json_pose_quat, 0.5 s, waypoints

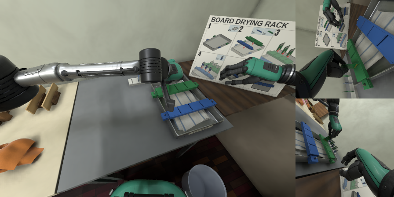R 552 -316 106, 48 39 -79, 29 78 56, 20, tips 15 29 124, 23 64 125, 6 64 125, -10 40 66, -21 39 59. L 556 -70 90, 57 15 -81, -39 91 -10, 0, tips 15 -43 124, 17 -53 125, 6 -45 63, -10 -43 56, -22 -42 50. Base. Head 1 32. Camera 215 2 370, 65 2 -76, 2 -100 -1
{"right": {"position": [0.552, -0.316, 0.106], "rotation": [0.199, 0.211, 0.922, 0.256], "gripper": 0.020, "thumb": [0.015, 0.029, 0.124], "index": [0.023, 0.064, 0.125], "middle": [0.006, 0.064, 0.125], "ring": [-0.010, 0.040, 0.066], "little": [-0.021, 0.039, 0.059]}, "left": {"position": [0.556, -0.070, 0.090], "rotation": [0.308, -0.207, 0.929, 0.012], "gripper": 0.000, "thumb": [0.015, -0.043, 0.124], "index": [0.017, -0.053, 0.125], "middle": [0.006, -0.045, 0.063], "ring": [-0.010, -0.043, 0.056], "little": [-0.022, -0.042, 0.050]}, "base": [0.000, 0.000, 0.000], "head": [0.025, 0.565]}

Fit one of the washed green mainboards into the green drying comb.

{"right": {"position": [0.552, -0.315, 0.105], "thumb": [0.015, 0.029, 0.125], "middle": [0.006, 0.065, 0.125]}, "left": {"position": [0.550, -0.072, 0.082], "rotation": [0.363, -0.200, 0.910, 0.020], "thumb": [0.019, -0.069, 0.111], "index": [0.022, -0.027, 0.111]}, "base": [0.000, 0.000, -0.001]}
